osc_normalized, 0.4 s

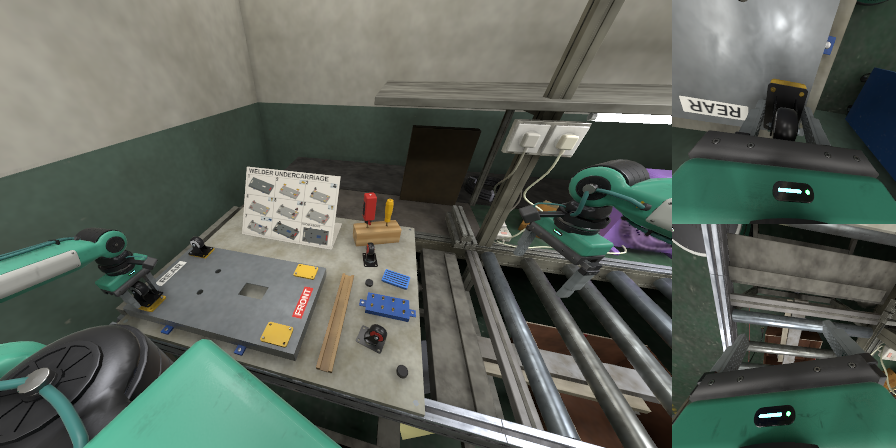R 638 -182 264, 0 -1 -100, 82 58 0, 110. L 177 736 75, 1 0 -100, -96 -29 -1, 53. Base. Camera 114 33 641, 69 41 -59, 51 -86 0

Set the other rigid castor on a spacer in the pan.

[0.000, 0.000, 0.000, 0.000, 0.000, 0.000, -1.00, 0.000, -0.002, -0.061, 0.000, 0.000, 0.000, 0.23, 0.000, 0.000, 0.000]
